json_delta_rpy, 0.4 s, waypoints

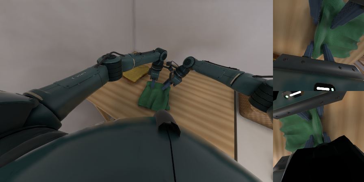R 538 -63 799, -15 47 -87, 97 -9 -22, 32. L 543 11 793, -20 2 -98, -98 7 21, 32. Base. Head 14 53. Camera 102 18 1276, 59 15 -79, 25 -97 0

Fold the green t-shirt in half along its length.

{"right": {"position": {"x": 6.3, "y": -0.5, "z": 4.0}, "rotation": {"roll": -0.4, "pitch": -2.5, "yaw": 0.0}}, "left": {"position": {"x": 8.2, "y": 0.0, "z": 4.0}, "rotation": {"roll": 0.0, "pitch": -2.1, "yaw": 0.0}}, "base": {"forward": 0.1, "left": 0.1, "turn_left": 0.0}}
